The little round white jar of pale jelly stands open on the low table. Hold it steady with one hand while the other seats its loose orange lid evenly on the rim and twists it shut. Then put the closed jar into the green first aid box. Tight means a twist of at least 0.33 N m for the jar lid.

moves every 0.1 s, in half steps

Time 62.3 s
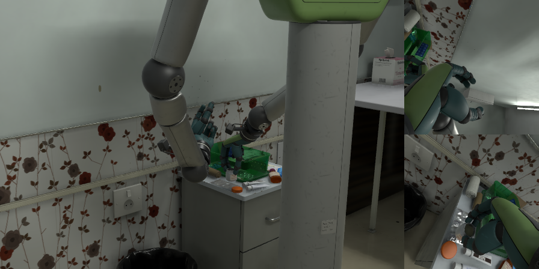C515 R524634660497600504442495581025t515525624i524565626m506566626r490541561l479540556e596530609 L503578624537418544526463411050t515486625i524421626m506421625r490459566l479461560e478541536

R500494498
R501464496
R504432491
R508414486499494504500
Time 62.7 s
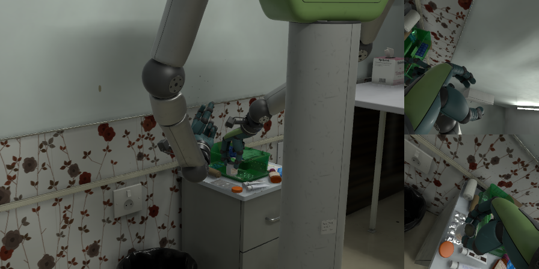C515 R524626659497600504442495581025t515525624i524565626m506566626r490541561l479540556e605530613 L504578624537418544526463411050t515486625i524421626m506421625r490459566l479461560e478541536

R507404482494482511500
R510402480489472518500
R510400480488466523500
R510400480486462525500e571422564
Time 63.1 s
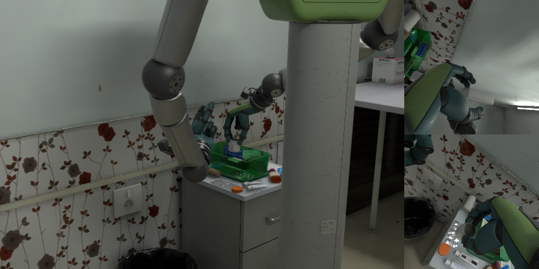C515 R526605655485599497429491570025t515525624i524565626m506566626r490541561l479540556e625521623 L503578624537418544526463411050t515486625i524421626m506421625r490459566l479461560e478541536

R510402480487460527500e554404571
R510402480487460527500
R508402480485462527500
R503408481485464525500
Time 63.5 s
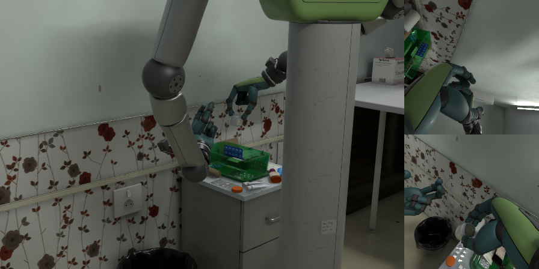C515 R527583649469593482414480547025t515525624i524565626m506566626r490541561l479540556e634498638 L503578624537418544526463411050t515486625i524421626m506421625r490459566l479461560e478541536

R491420475486464523500
R473434466488466523500
R453454454490468520500
R435468445489470518500
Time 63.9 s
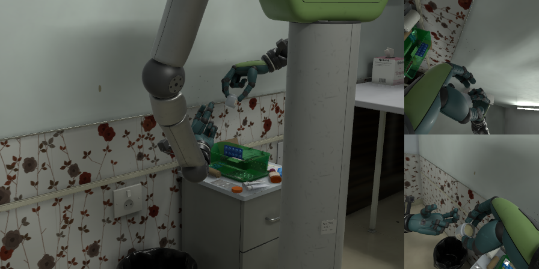C515 R521568641460585465409468527025t515525624i524565626m506566626r490541561l479540556e624480647 L504578624537418544526463411050t515486625i524421626m506421625r490459566l479461560e478541536

R421476440491472518500
R436484451492480514500
R471494477495492507500
hold
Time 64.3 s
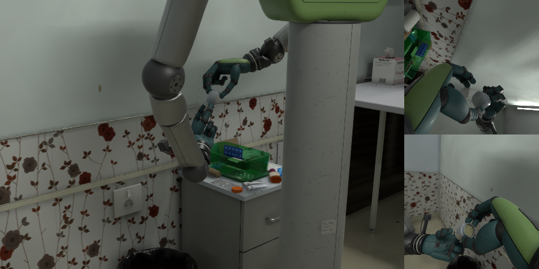C515 R509564631459579455409461515025t515525624i524565626m506566626r490541561l479540556e611481647 L503578624537418544526463411050t515486625i524421626m506421625r490459566l479461560e478541536

hold
hold
hold
R492506500504500499500
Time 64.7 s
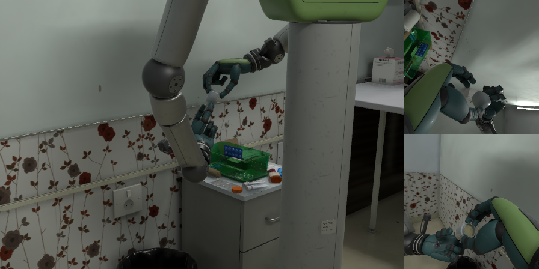C515 R508565631458579455409461515025t515525624i524565626m506566626r490541561l479540556e612482647 L503578624537418544526463411050t515486625i524421626m506421625r490459566l479461560e478541536

R485512497506500497500
R486516492
R492518491502502500500
R492518489
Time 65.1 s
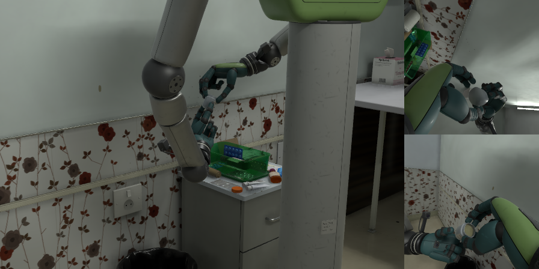C515 R506568629459581457409461515025t515525624i524565626m506566626r490541561l479540556e609484646 L503578624537418544526463411050t515486625i524421626m506421625r490459566l479461560e478541536

R492516491
R495510495
hold
hold
Rm500496498l500500499
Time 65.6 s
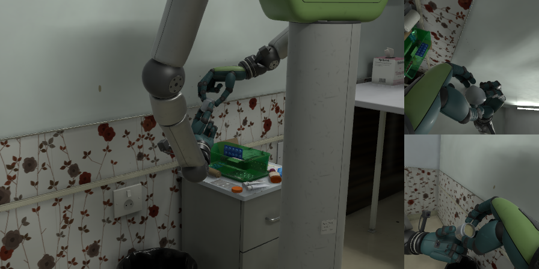C515 R505570629459581457409461515025t515525624i524565626m506566626r490541561l479540556e609487645 L503578624537418544526463411050t515486625i524421626m506421625r490459566l479461560e478541536

Lt500497500i500503500m500503500
Lt500495500i500505500m500505500
Li500505500m500505500
Lt500496500i500506500m500505500
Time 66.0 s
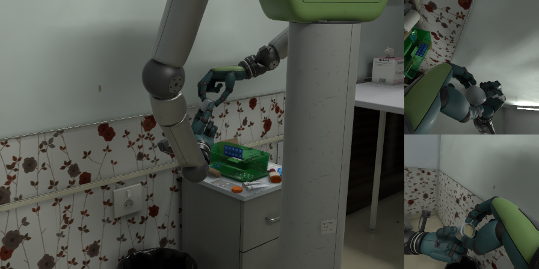C515 R505570629459581457409461515025t515525624i524565626m506565625r490541561l478540555e609487645 L503578624537418544526463411042t515482625i524425626m506425625r490459566l479461560e478541536

Lt500496500i500506500m500505500
Lt500496500i500506500m500505500
Lt500496500i500506500m500505500
Lt500499500i500506500m500505500
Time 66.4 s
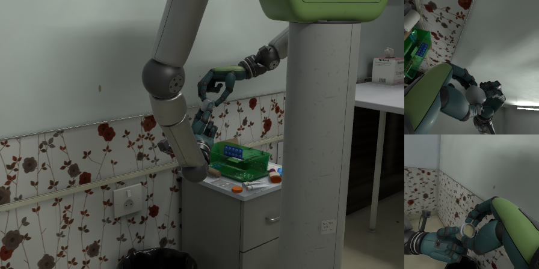C515 R505570629459581457409461515025t515525624i524565626m506565625r490541561l478540555e609487645 L503578624537418544526463411032t515478625i524432626m506431625r490459566l479461560e478541536

Lt499500500i500501500m500505500
Lm500505500
R500500500 Li500500499m500506499
Lt500492499i500506499m500502499l500500499
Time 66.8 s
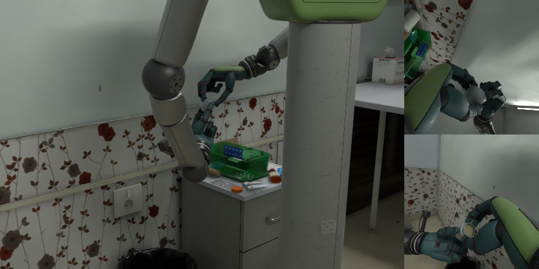C515 R505570629459581457409461515025t516525624i524565626m506565625r490541561l478540555e609487645 L503578624537418544526463411031t515480625i524432626m506436626r490459566l479461560e478541536

Lt501482496i499510498m500506497r500500497l500500498
Lt502478494i499511497m500507496l500500497
Lt502480495i498511497m500508497r500500497
Lt502480495i498512497m500509497r500500497l501500497
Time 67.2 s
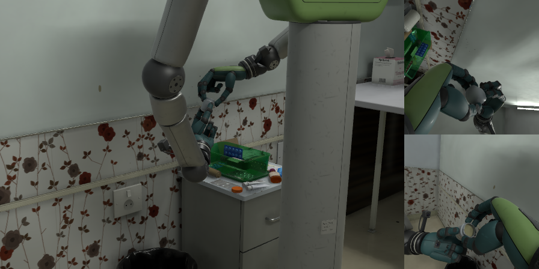C515 R505570629459581457409461515025t516525624i524565626m506565625r490541561l478540555e609487645 L504578624537418544526463411027t515477624i524434626m506436625r490459563l479461557e478541536

Lt502479495i498513497
Li498513496m499510496r500500497l501499498
Lt502478494r500500497l500500498
Li498513496l500500498
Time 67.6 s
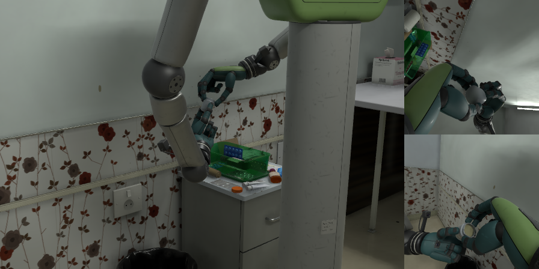C515 R505570629459581457409461515025t516525624i524565626m506565625r490541561l478540555e609487645 L503578624537418544526463411027t515477625i524434626m506437625r491459560l479460554e478541536

Lt503477493r499499497l500500498
Lt503476493l500499498
Li498514496m500510496
Lt503476493r500499498l500499499
Lt503475493l500499499
Rt500506499m500497499 Lt503474492i498515495m500511495r500499499
Rt500502500i500499500m500499500 Lr500499499
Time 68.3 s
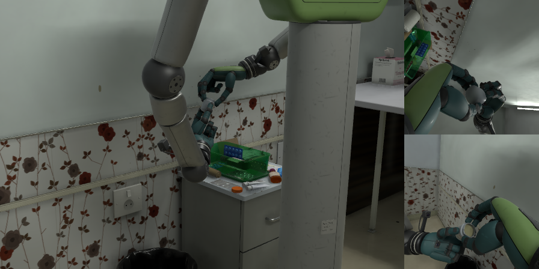C515 R505570629459581457409461515025t516525624i524565626m506565625r490541561l478540555e609487645 L503578624537418544526463411027t515477624i524434626m506437625r490458556l478459551e478541536

Rt500499500i500501500m500501500 Lt503473492
Rt500499500i500502500m500501500 Li497516495
Rt500498500i500502500m500502500
Rt500498500i500503500m500503500
Rt500495500i500507500m500507500r500500501l500500501
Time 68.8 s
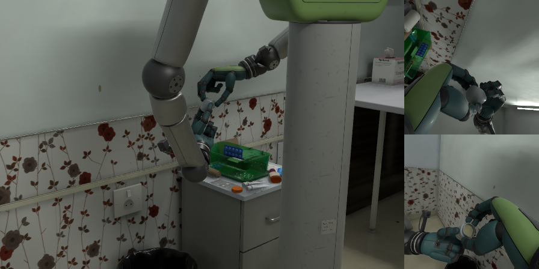C515 R505570629459581457409461515030t515523624i524567626m506568625r490541561l478540555e609487645 L503578624537418544526463411026t515477625i524434626m506437625r490457556l478458551e478541536

Rt500493500i500510500m500509500r500500502l500500502
Rt500495500r500499503
Rr500499503l500500502
Rr500500502
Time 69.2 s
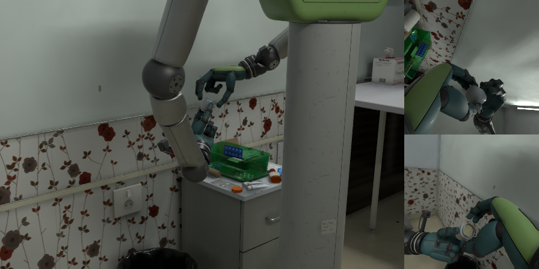C515 R505570629459581457409461515045t515517624i524577626m506577625r490540565l478540558e609487645 L503578624537418544526463411026t515477625i524434626m506437625r490457556l478458551e478541536

Rr500500502l500500502
hold
Rl501499502
R500498500 Lt504472492
R505488507
R513478514
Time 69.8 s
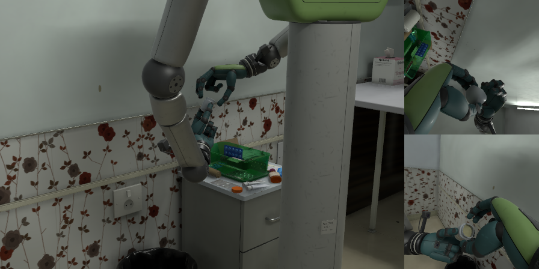C515 R506568630459581458409461515046t515517624i524577626m506577625r490540566l479539560e609486646 L503578624537418544526463411026t515477625i524434626m506437625r490457556l478458551e478541536

R533470522
R552470529
R568482538502502498500
R575502539503506493500
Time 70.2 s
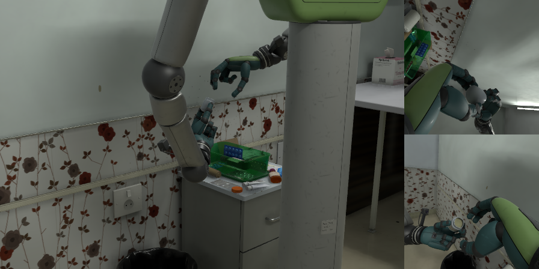C515 R518563636459582459409462516046t515517624i524577626m506577625r490540566l479539560e618478648 L503578624537418544526463411026t515477625i524434626m506437625r490457556l478458551e478541536

R561530541505518485500
R539554545510528476500
R523568545513532471500
R516576542515534471500
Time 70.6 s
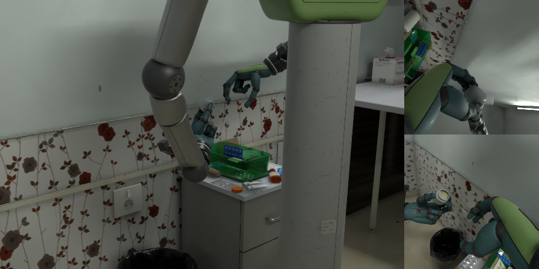C515 R527576647468591473409477533046t515517624i524577626m506577625r490540566l479539560e626482646 L503578624537418544526463411026t515477625i524434626m506437625r490457556l478458551e478541536

R510582533515532473500
R506588523514530477500
R505596513510526480500
R501604506511524482500
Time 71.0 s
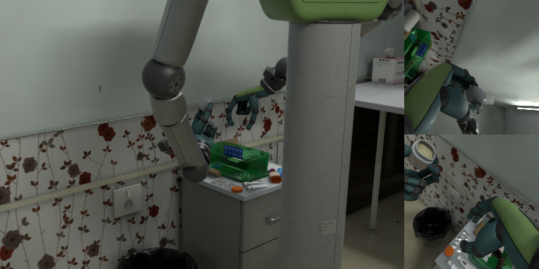C515 R529597652480597486415490551046t515517624i524577626m506577625r490540566l479539560e629502637 L504578624537418544526463411026t515477625i524434626m506437625r490457556l478458551e478541536

R494604501511522484500
R495606497509520484500e457586437
R493604497509520484500e445574437
R491606498509520484500e435572429
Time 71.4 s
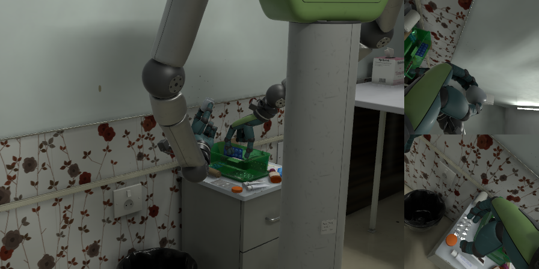C515 R529620652491599494422497563046t515517624i524577626m506577625r490540566l479539560e620521623 L503578624537418544526463411026t515477625i524434626m506437625r490457556l478458551e478541536

R493606497511520484500e422566423
R493600497510520486500
R495560495506512491500
R497520496 Lt505473491m499510496
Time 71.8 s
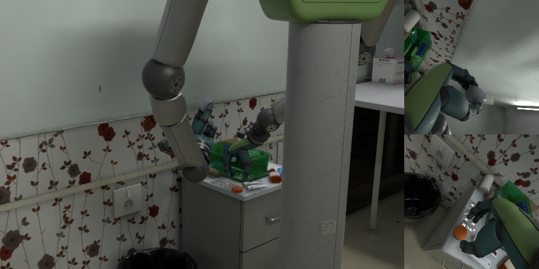C515 R529637652500600500430500571046t515517624i524577626m506577625r490540566l479539560e604532610 L503578624537418544526463411026t515477625i524434626m506437625r490457556l478458551e478541536

hold
hold
R498500498
hold
hold
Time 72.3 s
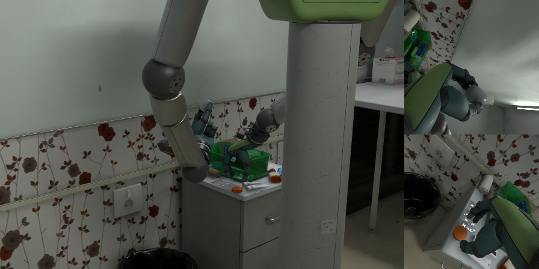C515 R528637652500600500430500571046t515517624i524577626m506577625r490540566l479539560e604532609 L503578624537418544526463411026t517477624i524434626m505437625r490457556l478458551e478541536

hold
Lt502473492i497518494
hold
hold
R498516500500502500500t500503500i500498500m500499500
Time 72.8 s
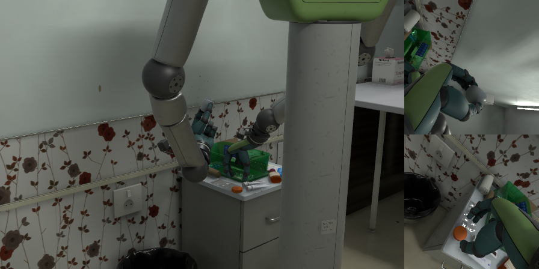C515 R528637652500600500430500571046t515517624i524577626m506577625r490540566l479539560e604532609 L503578624537418544526463411026t516477624i524434626m505437625r490457556l478458551e478541536

R498532502500504500500t500507499i499495499m500497499r500500499l500500498
R498532502t500502500i500498500m500499500r499500500l500500499
R500526502500502500500m500499500
R500520500i500501500r500500501l500500501
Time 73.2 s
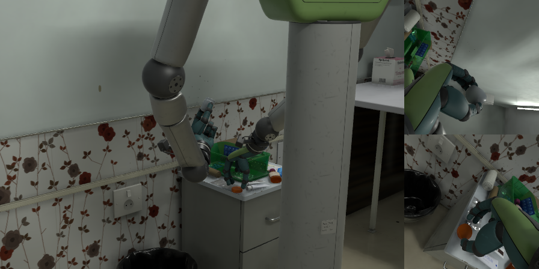C515 R528644652500600500431500573040t515520624i524575626m506575625r490540566l479539559e594533605 L503578624537418544526463411026t516477624i524434626m505437625r490457556l478458551e478541536

R502514498
R505508495
R508502490
R510500490
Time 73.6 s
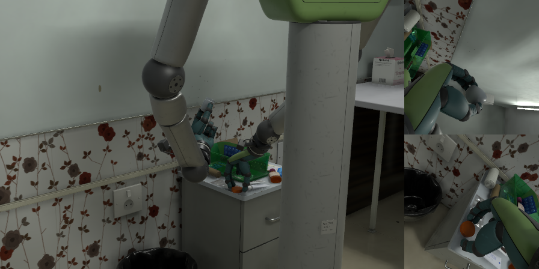C515 R530645650500600500431500573041t515519624i523575625m506575625r490540566l479539560e593534603 L503578624537418544526463411026t516477624i524434626m505437625r490457556l478458551e478541536

R511500492
R508500490
R508500490
R505500493
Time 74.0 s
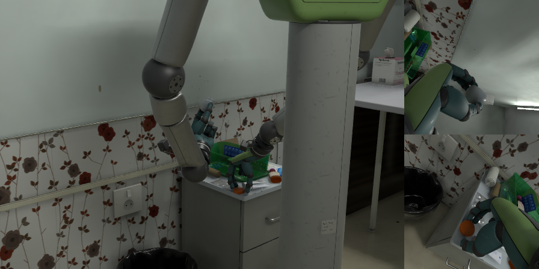C515 R531645648500600500431500573041t515519624i523575625m506575625r490540566l479539560e598535602 L503578624537418544526463411026t516477624i524434626m505437625r490457556l478458551e478541536

hold
hold
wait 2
R500500502
Lt502473492m501509497
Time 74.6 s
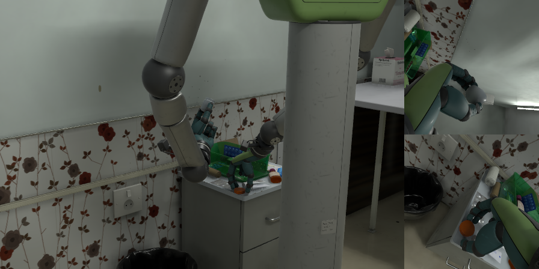C515 R532645649500600500431500573041t515519624i523575625m506575625r490540566l479539560e599535602 L503578624537418544526463411026t516477624i524434626m505437625r490457556l478458551e478541536

hold
hold
R498502500
R496506503
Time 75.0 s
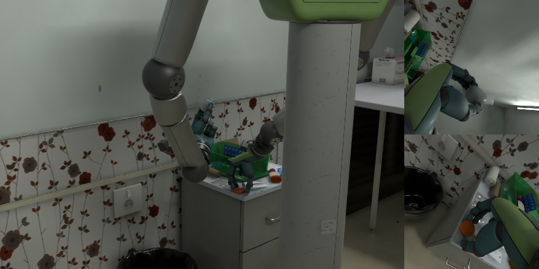C515 R531646649500600500431500573041t515519624i523575625m506575625r490540566l479539560e598535602 L503578624537418544526463411027t515477624i524434626m507436626r490457556l478458551e478541536

R496508503
R498508500
hold
hold
Rt500503500i500498500m500498500
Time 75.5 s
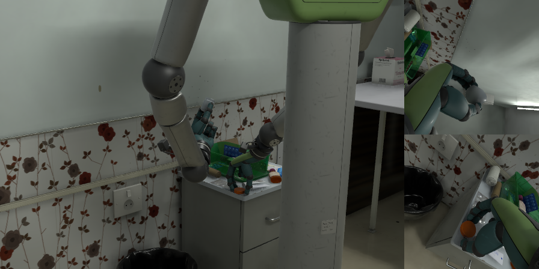C515 R531647649500600500431500573041t515519624i523575625m506575625r490540566l479539560e594535601 L503578624537418544526463411027t515477624i524434626m507436626r490457556l478458551e478541536

Rt500505500i500496500m500496500
Rm500496500
Rt500505500i500496500m500496500
Rt500505500i500496500m500496500
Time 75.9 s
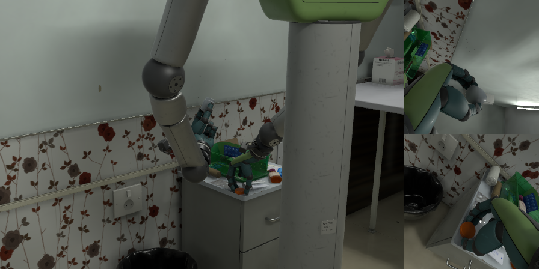C515 R531647649500600500431500573034t515522625i523570625m506570625r490540566l479539560e594535601 L503578624537418544526463411027t515477624i524434626m507436626r490457556l478458551e478541536

Rt500506500i500496500m500496500
Rt500501499i500495500m500495500
Rt500504499i500499500m500499500 Lt504473492m499510496
Rt501509498i500498499m500498499r500500498l500500499
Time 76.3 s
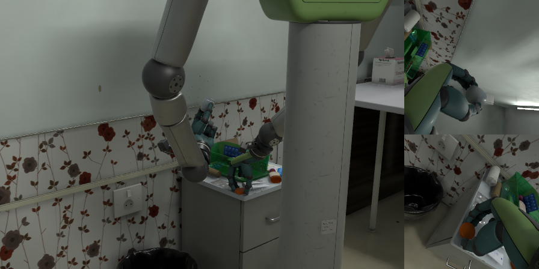C515 R531647649500600500431500573031t515521624i524567625m506567625r490540566l479539560e594535601 L503578624537418544526463411027t515477624i524434626m507436626r490457556l478458551e478541536

Rt501515497i499497499m500497498r500500497l501500497
Rt501516497i499495499m500495498
Rt501514497r500500497l501501497
Rm500494498r500500497l501501497
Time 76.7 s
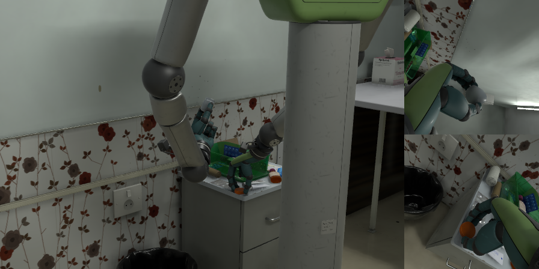C515 R531647649500600500431500573029t515524624i524568625m506568625r490540563l479539556e594535601 L503578624537418544526463411027t515477624i524434626m506436625r490457556l478458551e478541536

Rr500500497
hold
Rr500500497l500500498
hold
hold
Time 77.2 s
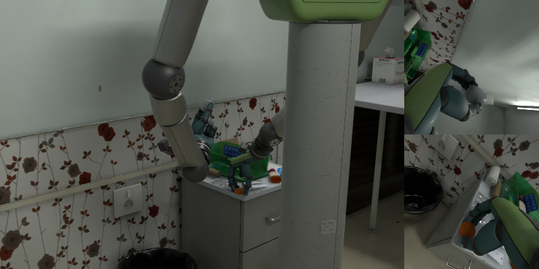C515 R531647649500600500431500573029t515524624i524568625m506568625r491540559l479540553e594535601 L503578624537418544526463411027t515477624i524434626m506436625r490457556l478458551e478541536

R500490502i499494498r499501498l500501498
R500478500
R502474500
R502476498r500501499l500501499
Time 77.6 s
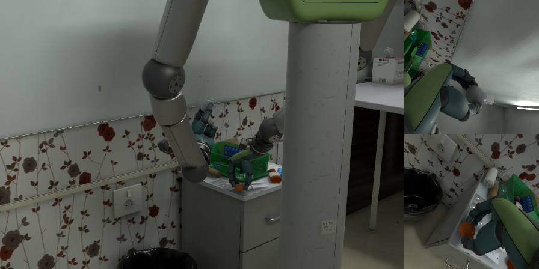C515 R531643649500600500431500573029t515524624i523568625m506568625r490541557l479541551e601535604 L503578624537418544526463411027t515477624i524434626m506436625r490457556l478458551e478541536

R500486498
hold
R500498500r500502499
hold
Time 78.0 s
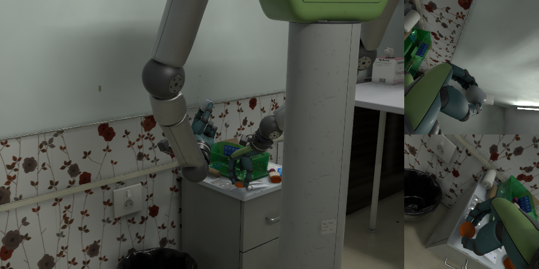C515 R531641649500600500431500573029t515524624i523568625m506568625r490542556l478542551e604535605 L503578624537418544526463411027t515477624i524434626m506436625r490457556l478458551e478541536

hold
R498462502500476500500e536472552
R498424500500450502500e564438600
R509414496499442504500e558416611
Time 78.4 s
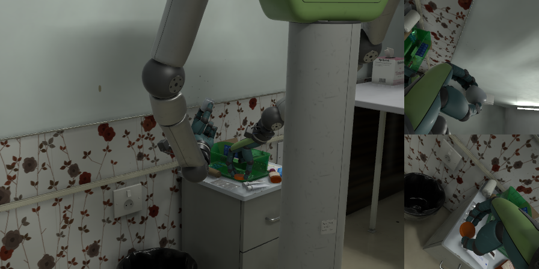C515 R530632650499600501419499559029t515524624i523568625m506568625r490543556l478542551e611529615 L504578624537418544526463411027t515477624i524434626m506436625r490457556l478458551e478541536

R510418490497442507500
R514424489496442511500
R518428488497444515500
R518428488495444515500
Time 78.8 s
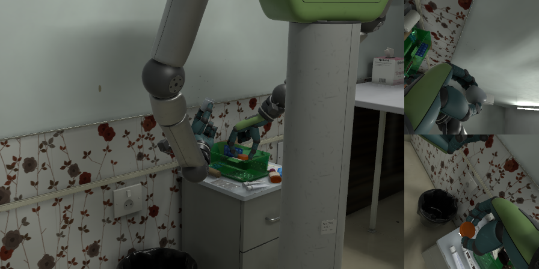C515 R532615647491600499402492520029t515524624i523568625m506568625r490543556l478542551e617509634 L503578624537418544526463411027t515477624i524434626m506436625r490457556l478458551e478541536

R516428489495444515500
R515426491495444515500 Lt505474492i497518493
R516426489495442517500e486430531
R514426489495442517500e498448521
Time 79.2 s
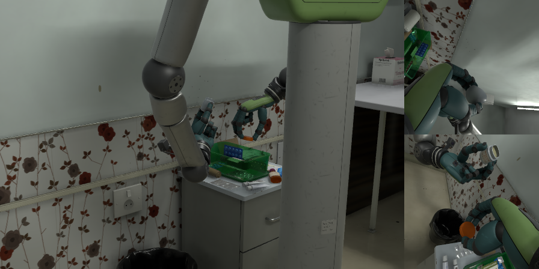C515 R535599644481598491404480479029t515524624i523568625m506568625r490543556l478542551e614490644 L503578624537418544526463411027t516477624i524434625m506437625r490457556l478458551e478541536

R514428487495444515500e507464513
R510428488495444515500e510478508
R506430491497444517500e507490503
R498436492499444518500e494494501 Lt502473492i498518494
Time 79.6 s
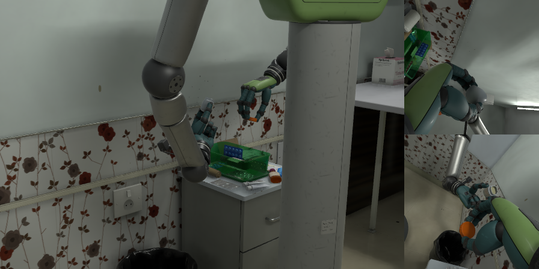C515 R537583641475595480425468443029t515524624i523568625m506568625r490543556l478542551e616485646 L503578624537418544526463411027t517477624i523434625m506437625r490457556l478458551e478541536

R490444490502444520500
R479452488504444522500
R471458489504446522500
R462464491506448523500
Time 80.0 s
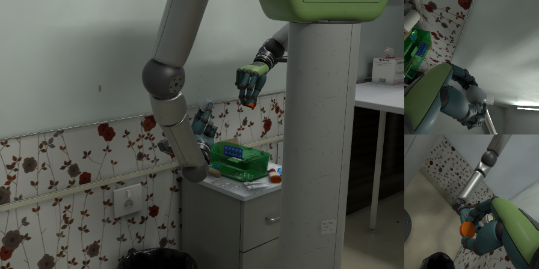C515 R533572638471591471461461417029t515524624i523568625m506568625r490543556l478542551e608483646 L503578624537418544526463411026t516477624i524434625m506437625r490457556l478458551e478541536

R455470490507450527500e448524485
R451472489509450527500e448530482
R453474491509450527500
R451474491509450527500
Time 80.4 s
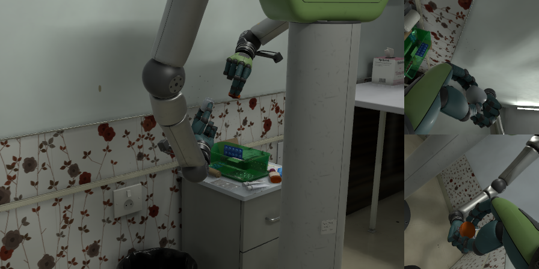C515 R522565636465587465503464407029t515524624i523568625m506568625r490543556l478542551e595487643 L504578624537418544526463411026t516477624i524434625m506437625r490457556l478458551e478541536

R451476489509452527500
R455484488508458523500e430506473
R457494486508462519500e436518465
R460512481509470515500e444526462
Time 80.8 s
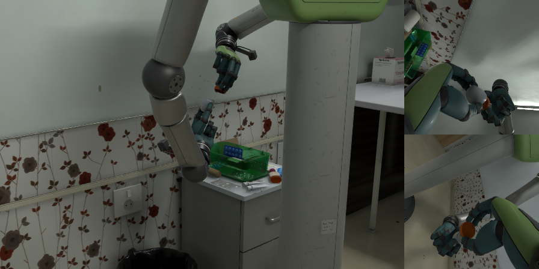C515 R512562633463583458540474412029t515524624i523568625m506568625r490543556l478542551e580489637 L503578624537418544526463411026t516477624i524434625m506437625r490457556l478458551e478541536

R466524480508480511500e452526464
R481518487e473516479 Lt501473492
R493506495502498502500
hold
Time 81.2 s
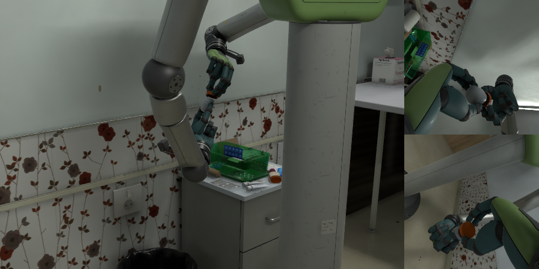C515 R507565630462583458549479415029t515524624i523568625m506568625r490543556l478542551e573493632 L503578624537418544526463411026t515477624i524434625m506437625r490457556l478458551e478541536

hold
R500506498499502504500
R498510498498504509500
R498508500
